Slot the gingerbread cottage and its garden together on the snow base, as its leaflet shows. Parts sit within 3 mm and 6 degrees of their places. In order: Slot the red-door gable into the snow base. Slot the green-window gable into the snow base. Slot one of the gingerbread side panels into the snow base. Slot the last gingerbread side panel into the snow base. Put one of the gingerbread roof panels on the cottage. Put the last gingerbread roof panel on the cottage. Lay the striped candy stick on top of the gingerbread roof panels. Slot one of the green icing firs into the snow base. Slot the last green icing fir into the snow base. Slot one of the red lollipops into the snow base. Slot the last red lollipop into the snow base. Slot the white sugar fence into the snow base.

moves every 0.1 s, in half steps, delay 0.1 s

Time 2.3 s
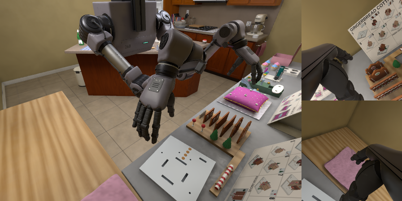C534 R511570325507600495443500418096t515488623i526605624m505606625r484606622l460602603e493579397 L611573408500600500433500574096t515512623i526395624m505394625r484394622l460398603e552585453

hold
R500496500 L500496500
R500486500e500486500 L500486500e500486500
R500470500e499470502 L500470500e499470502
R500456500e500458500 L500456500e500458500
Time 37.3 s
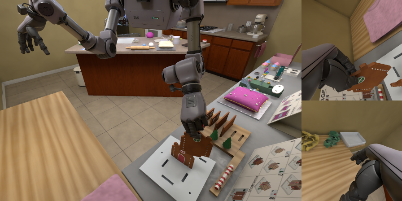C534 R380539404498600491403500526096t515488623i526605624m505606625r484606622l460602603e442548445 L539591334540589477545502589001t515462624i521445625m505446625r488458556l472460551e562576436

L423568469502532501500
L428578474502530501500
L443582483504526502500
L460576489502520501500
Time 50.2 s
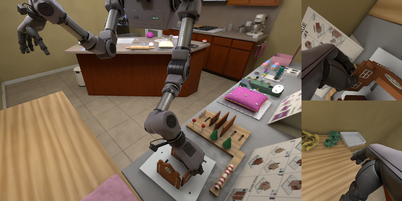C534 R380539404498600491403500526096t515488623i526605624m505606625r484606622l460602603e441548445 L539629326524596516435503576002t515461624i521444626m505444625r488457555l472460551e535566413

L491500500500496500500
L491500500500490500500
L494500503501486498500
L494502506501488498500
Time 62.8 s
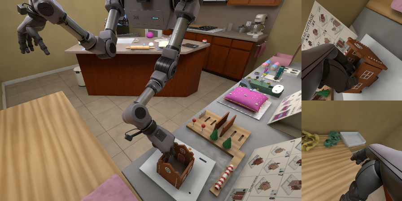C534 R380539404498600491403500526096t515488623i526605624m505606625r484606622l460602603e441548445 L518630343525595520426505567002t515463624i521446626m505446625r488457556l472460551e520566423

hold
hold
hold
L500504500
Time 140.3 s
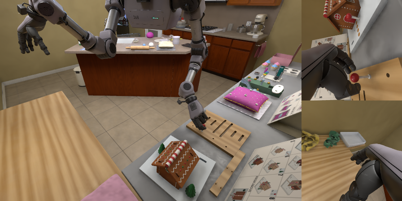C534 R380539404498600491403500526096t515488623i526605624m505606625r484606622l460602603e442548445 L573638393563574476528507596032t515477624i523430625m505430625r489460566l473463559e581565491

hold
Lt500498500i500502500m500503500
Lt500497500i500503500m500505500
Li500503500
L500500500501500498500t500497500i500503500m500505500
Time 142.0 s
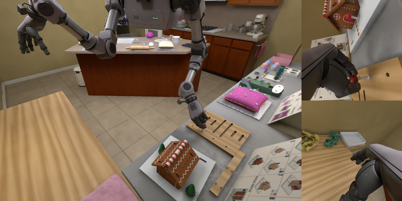C534 R380539404498600491403500526096t515488623i526605624m505606625r484606622l460602603e441548445 L573637393563574476528507596018t515475624i521444626m505439626r489460566l473463559e581565492

L502470501
Lt501490498i500505498m500506498r500500497l500500497
Lt501490497i499507497m500507497r500500497
Lt501488497i499508498m500508497l500500498
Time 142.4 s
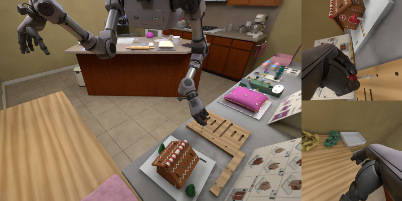C534 R380539404498600491403500526096t515488623i526605624m505606625r484606622l460602603e441548445 L573632393563574476528507596014t515470624i521442625m505440625r489460563l473463557e582564493

Lr500500497l500500498
L496494495500508500500r500499497l500500498
L489486487503520499500t501487496l500499498
L484484480504530497500
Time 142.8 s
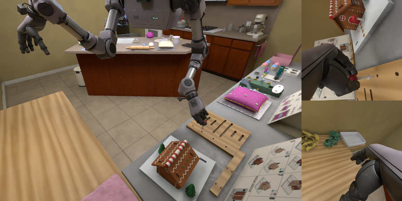C534 R380539404498600491403500526096t515488623i526605624m505606625r484606622l460602603e441548445 L572631392563574475531507595013t515471624i521444625m505441625r489460559l473463554e583564493

L478488474505534496500m500506497r500499498l500499498
L477492471506536497500t501485496i499507497m500507497
L475494470505538498500t501483495i499508496m500508496l500499498
L478496470504538497500t502481494i499509496m500509496r500499499
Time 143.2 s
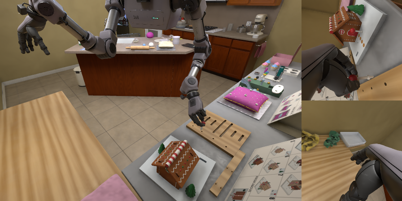C534 R380539404498600491403500526096t515488623i526605624m505606625r484606622l460602603e442548445 L568629387557573463552502585013t515470624i521444625m505441625r488458557l473462552e587563491

L477498471504536497500l500499499
L477498471505536498500r500499499l500499500
L479500472505536498500
L481500472503538499500
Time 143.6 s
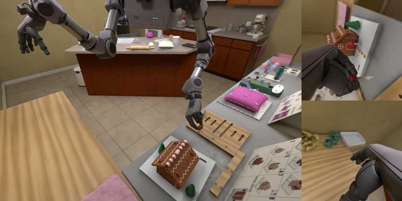C534 R380539404498600491403500526096t515488623i526605624m505606625r484606622l460602603e442548445 L562628380547574451574498567012t515470624i521444625m505441625r488457556l472461551e591563486

L481500472503538499500
L483500472503536499500
L484502471503536499500
L486502472503538499500
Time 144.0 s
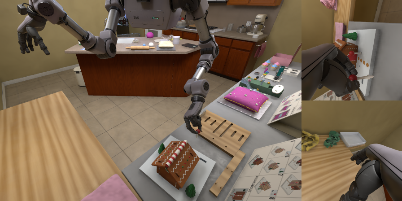C534 R380539404498600491403500526096t515488623i526605624m505606625r484606622l460602603e442548445 L557628374532574441590496544012t515470624i521444625m505441625r488457556l472460551e595563480

L488502473502538501500
L488502473502538501500
L490502472504538502500
L492504473503536504500
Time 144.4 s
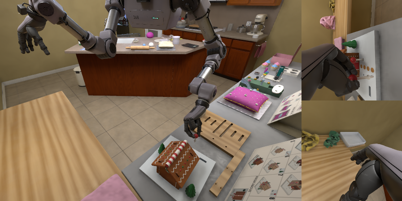C534 R380539404498600491403500526096t515488623i526605624m505606625r484606622l460602603e442548445 L554629367515575435598496517012t515470624i521444625m505441625r488457556l472460551e602560469

L492504473500536504500
L493504471500538504500
L496504470502538505500
L496504470502536505500
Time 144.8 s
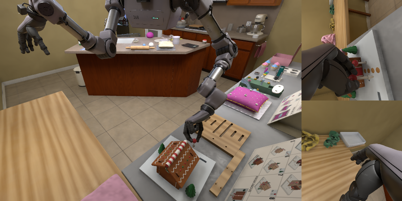C534 R380539404498600491403500526096t515488623i526605624m505606625r484606622l460602603e442548445 L551630361495575434599498489012t515470624i521444625m505441625r488457556l472460551e609555454

L496504470499536506500
L498504471499538506500
L500506470499538506500
L499510472499534506500
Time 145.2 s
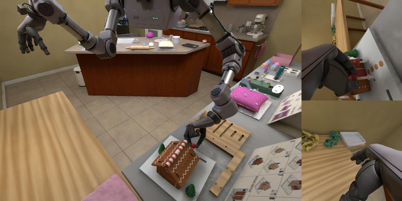C534 R380539404498600491403500526096t515488623i526605624m505606625r484606622l460602603e442548445 L550630355474573437593501463012t515470624i521444625m505441625r488457556l472460551e609553439

L495516477499524506500t501485496i500506498
L494516485500516504500t501487496m500508496
L497508494t501488497i500505499m500507497
hold
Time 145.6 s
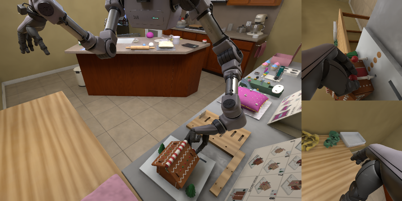C534 R380539404498600491403500526096t515488623i526605624m505606625r484606622l460602603e442548445 L548633350458571443584505445012t515470624i521444625m505441625r488457556l472460551e601557430

Li500505498
hold
L500502500503500499500
L502504501507500504500
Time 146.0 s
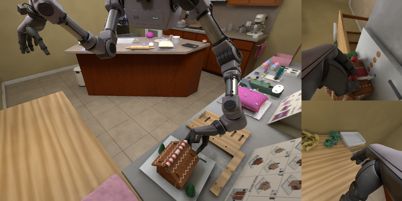C534 R380539404498600491403500526096t515488623i526605624m505606625r484606622l460602603e442548445 L548633350458571443583505445013t515470624i521444625m505441625r488457556l472460551e600557430

L502506501508500507500
L500508500
L498508499
L500510500
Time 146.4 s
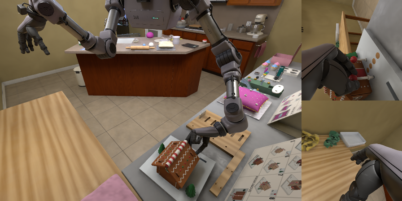C534 R380539404498600491403500526096t515488623i526605624m505606625r484606622l460602603e442548445 L548634350456572446583509445013t515470624i521444625m505441625r488457556l472460551e598558428

L500508500
L500504500
hold
hold
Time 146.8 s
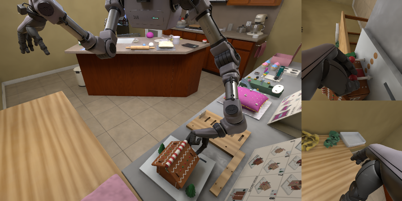C534 R380539404498600491403500526096t515488623i526605624m505606625r484606622l460602603e442548445 L548636350456572446583509445013t515470624i521444625m505441625r488457556l472460551e597559428

L500504500
L500510500
L500510500
L500508500t501490498i500504499m500506498
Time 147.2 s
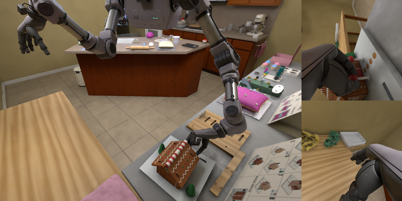C534 R380539404498600491403500526096t515488623i526605624m505606625r484606622l460602603e442548445 L548637350456572446583509445013t515470624i521444625m505441625r488457556l472460551e596559427

Lt500497499i500501499m500502499
Lt500501500i500499500m500499500
hold
Lt500501500i500499500m500499500
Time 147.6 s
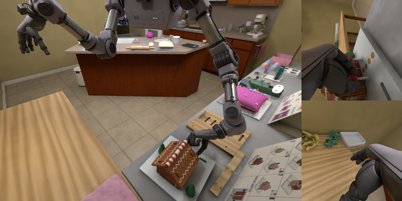C534 R380539404498600491403500526096t515488623i526605624m505606625r484606622l460602603e442548445 L548638350456572446583509445015t515472624i521443625m505440625r488457556l472460551e596559427

Li500499500m500499500
Lt500503500i500497500m500497500
Lt500506500i501491501m500491500r500501503l500501502
Li501490501m500492500r500501505l500501504
Lt501502500i501492500m500495500r500501506l500501504
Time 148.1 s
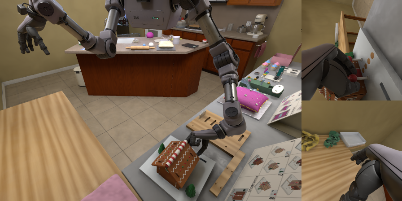C534 R380539404498600491403500526096t515488623i526605624m505606625r484606622l460602603e442548445 L548638350456572446583509445022t514475624i522440625m505436626r488457556l472460551e596560427

Lt501499500r500501506l500501505
Lt500498500i500498500r500501505l500501504
Lt500498500r500501504l500501504
hold
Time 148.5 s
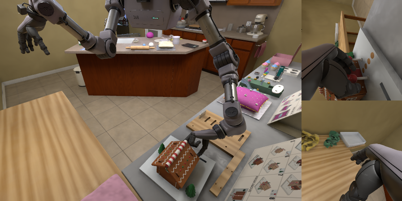C534 R380539404498600491403500526096t515488623i526605624m505606625r484606622l460602603e441548445 L548638350456572446583509445030t515477624i522432625m505431626r489459564l473462557e596560427

hold
hold
hold
L510486510
L516474520501496498500
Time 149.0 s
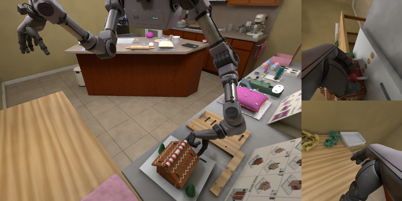C534 R380539404498600491403500526096t515488623i526605624m505606625r484606622l460602603e441548445 L548638350456572446583509445029t515475624i522431626m505431626r489460566l473462560e596560427

L513478523505484498500
L501490519507472499500t500498500i500503500m500502500
L496498516508466498500t500495500i499506500m500506500
L497500519507464495500t500495500
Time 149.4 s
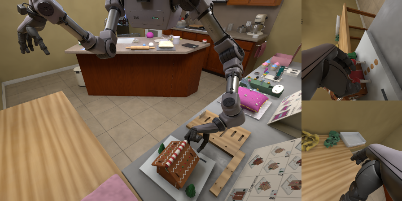C534 R380539404498600491403500526096t515488623i526605624m505606625r484606622l460602603e441548445 L551634354466575444590510458027t515474624i522432626m505432626r489460566l473462560e605555434

L498500520506462497500t500495499i500503499m500502499
L500500521506462497500t501487497i499506498m500506498r500500498l500500498
L502500522508464498500t500501500i500501500m500501500r500500501l500501500
L502500522507464499500t500496499i500503499m500503499r500500499l500500499
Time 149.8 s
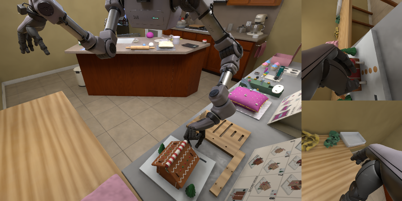C534 R380539404498600491403500526096t515488623i526605624m505606625r484606622l460602603e441548445 L551634358484580441599509485011t516465623i522439624m505438624r489460565l473462559e609554444

L504500523505464498500t499506502i500497501m500498501r500500501l500500501
L504498525505462498500
L506498526504462500500t500503501
L508498527504462500500
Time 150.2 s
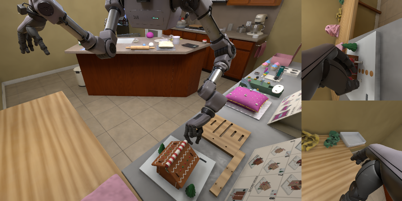C534 R380539404498600491403500526096t515488623i526605624m505606625r484606622l460602603e441548445 L553634363501583444599508513017t515469625i522437625m505437625r489460566l473463559e607557456

L510500528503464499500
L511500529503464499500
L513500530504462500500
L513498530504462500500
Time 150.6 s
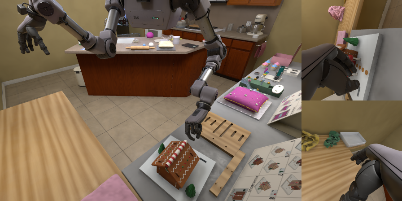C534 R380539404498600491403500526096t515488623i526605624m505606625r484606622l460602603e441548445 L556633370515584449592508539017t515469624i522437625m505437625r489460566l473463559e601561469

L513498530502462501500
L515498531502462501500
L517498532504464502500
L517498532504464502500
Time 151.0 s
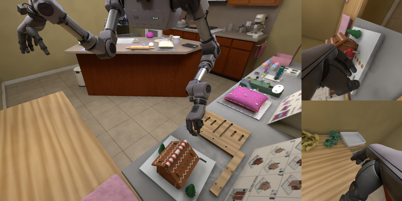C534 R380539404498600491403500526096t515488623i526605624m505606625r484606622l460602603e441548445 L559633377527586457577507564017t515469624i522437625m505437625r489460566l473463559e596562479

L517498532502462501500
L517496535501462503500
L520496534501464503500
L520496534501464503500
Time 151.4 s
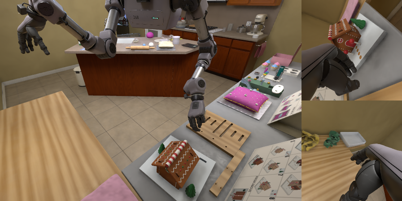C534 R380539404498600491403500526096t515488623i526605624m505606625r484606622l460602603e441548445 L564632385536587468556507582017t515469624i522437625m505437625r489460566l473463559e593561486

L519496536501462503500
L520498538504464502500
L522498539504464502500
L521496537501462503500
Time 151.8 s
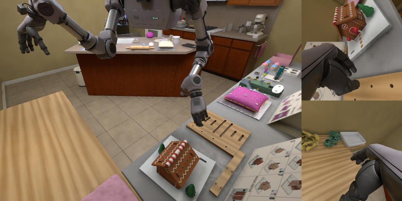C534 R380539404498600491403500526096t515488623i526605624m505606625r484606622l460602603e441548445 L569632393542589480531507595017t515469624i522437625m505437625r489460566l473463559e590560493

L521496537501464503500
L522498539501464503500
L523498540501462503500
L522498539504464502500
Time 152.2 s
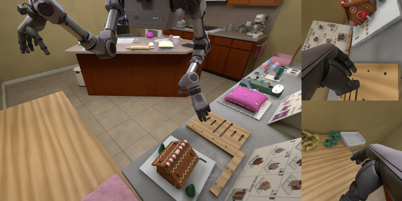C534 R380539404498600491403500526096t515488623i526605624m505606625r484606622l460602603e441548445 L573631402543590492503507600017t515469624i522437625m505437625r489460566l473463559e586559498

L521498541504464502500
L521500541501464503500
L521500541501462503500
L522500539503462504500
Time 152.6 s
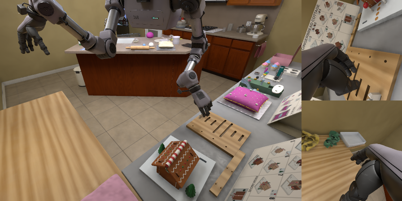C534 R380539404498600491403500526096t515488623i526605624m505606625r484606622l460602603e441548445 L578631412541591505475505597017t515469624i522437625m505437625r489460566l473463559e583558502

L520502538504464502500
L520502538504464502500
L518504537503464504500
L517508535504466502500
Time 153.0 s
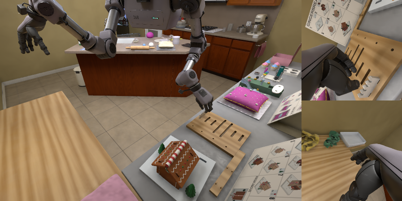C534 R380539404498600491403500526096t515488623i526605624m505606625r484606622l460602603e441548445 L582631421535592518449503586017t515469624i522437625m505437625r489460566l473463559e582557504

L513514526504470502500
L506518515504478502500
L503512506502488501500
hold
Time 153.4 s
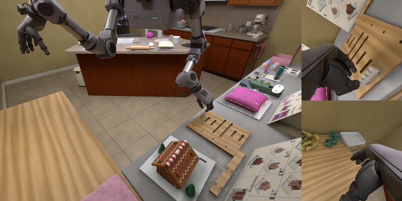C534 R380539404498600491403500526096t515488623i526605624m505606625r484606622l460602603e441548445 L585634426529592526433500575017t515469624i522437625m505437625r489460566l473463559e581558503

hold
hold
L498514499501502498500
L500528500
L500534500
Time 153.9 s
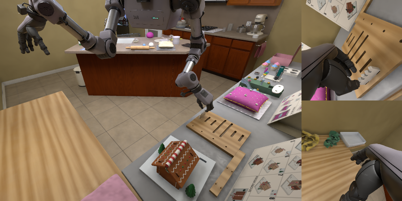C534 R380539404498600491403500526096t515488623i526605624m505606625r484606622l460602603e442548445 L585635426529592526433500574017t515469624i522437625m505437625r489460566l473463559e581559503

L500532500
L500526500
L500518500
hold
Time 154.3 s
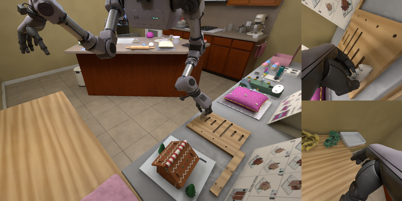C534 R380539404498600491403500526096t515488623i526605624m505606625r484606622l460602603e442548445 L585642426530592526433500575017t515469624i522437625m505437625r489460566l473463559e579561501

L500502500
Lt500498500i500502500m500502500
Lt500494500i500505500m500505500
hold
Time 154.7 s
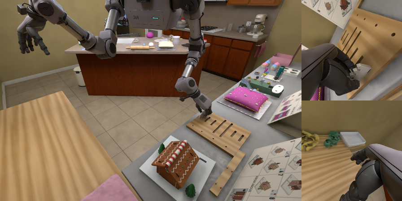C534 R380539404498600491403500526096t515488623i526605624m505606625r484606622l460602603e442548445 L585643426530592526433500575016t515469624i522438625m505438625r489460566l473463559e579561500

Lt500495500i499505500m500505500
Lt500495500i499505500m500505500
Lt500495500i499505500m500505500
Lt500498499i500501499m500501499
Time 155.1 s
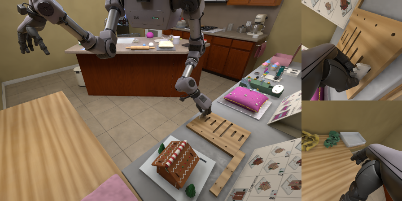C534 R380539404498600491403500526096t515488623i526605624m505606625r484606622l460602603e442548445 L585643426530592526433500575005t515464625i521443626m505443626r489460566l473463559e579561501

L500492500t502486494i499507497m500506496r500500499l500500499
L499482502t503473488i499513494m500512493r500500497l500500497
L500472500t505466482i499518492m500516491
L500468500t504467483r500500497
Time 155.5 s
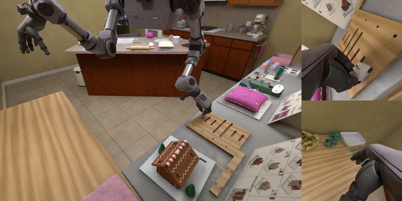C534 R380539404498600491403500526096t515488623i526605624m505606625r484606622l460602603e441548445 L585640426530592526434500575002t515461624i521444625m505444625r489460564l473462558e579561501

L500478500r500500497l500500498
L500492500t504469484l500500498
Lr500500497l500500498
Lt505469484r500499497l500500498
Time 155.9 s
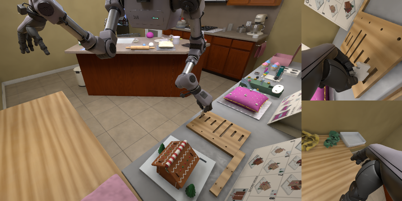C534 R380539404498600491403500526096t515488623i526605624m505606625r484606622l460602603e441548445 L585637426530592526433500575002t515461624i521444625m505444625r489460561l473463555e580559502

L499500497500502500500
L495494484500512500500r500499498l500499498
L491490467499522502500
L486490451499528502500r500499498l500499498
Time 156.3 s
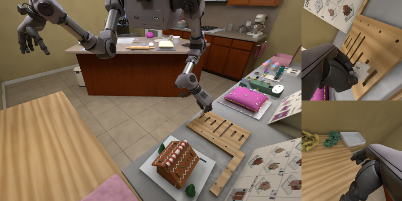C534 R380539404498600491403500526096t515488623i526605624m505606625r484606622l460602603e441548445 L584636424531592524438500579002t515461624i521444625m505444625r488458558l473462553e581559502

L483492440499532502500
L482494433497536501500
L482496433497538501500l500499499
L481496435497536501500
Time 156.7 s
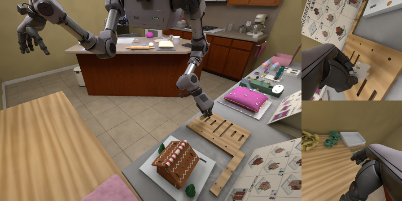C534 R380539404498600491403500526096t515488623i526605624m505606625r484606622l460602603e442548445 L580634410535592515459500591002t515461624i521444625m505444625r488458556l473461551e583561497

L480496432499536502500
L482496433499536502500
L482498433497536501500
L482498433497536501500
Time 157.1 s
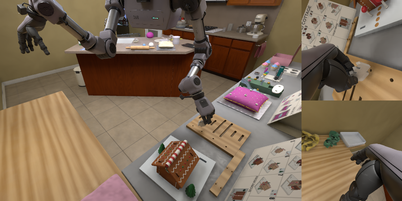C534 R380539404498600491403500526096t515488623i526605624m505606625r484606622l460602603e442548445 L576634395538593505486501599002t515461624i521444625m505444625r488458556l472460551e586564489

L482498433497536501500
L484498434499536502500
L484500434499536502500
L482500433497536501500
